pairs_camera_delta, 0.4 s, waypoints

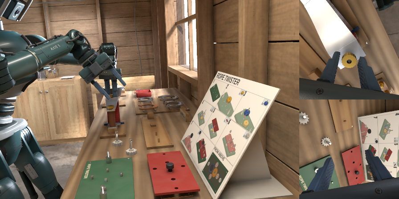R -118 -35 944, 63 75 20, 77 -64 -1, 60. L -180 -25 1304, 6 98 19, -75 -8 65, 35. Base. Camera 381, -6 -98 -20

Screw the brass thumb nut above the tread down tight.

R: position x=+0 y=+0 z=+0 rotation rx=-0.1 ry=+0.0 rz=+0.0 | L: position x=+0 y=+0 z=+0 rotation rx=-2.2 ry=-34.4 rz=-6.6 grip=-17 | base forward=+0 left=+0 turn_left=+0.0
